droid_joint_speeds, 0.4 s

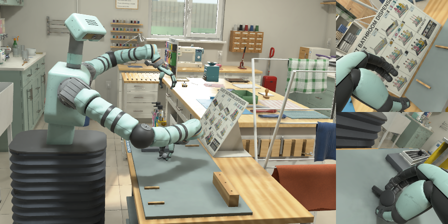R joints 59 41 -52 77 145 -106 -37, 438 -118 27, -29 2 -96, -39 91 14, 29, tips 14 19 104, 20 61 106, 6 60 105. L joints 76 85 -47 115 110 -83 56, 497 260 273, 0 0 -100, -94 34 0, 39, tips 13 -13 104, 20 -65 105, 5 -65 105. Torso joints 247. Base. Camera 164 -1729 631, 17 96 -24, 99 -16 5

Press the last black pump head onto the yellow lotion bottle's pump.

[0.00, 0.01, 0.00, 0.01, 0.01, 0.00, 0.01, 0.29, -0.002, -0.014, 0.000, 0.000, 0.000, 0.000, 0.000, 0.000, 0.000, 0.00, 0.00, 0.00, 0.00, 0.00, 0.00, 0.00, 0.50, 0.000, 0.000, 0.000, 0.000, 0.000, 0.000, 0.000, 0.000, 0.000, 0.000, 0.000, 0.000, 0.000]
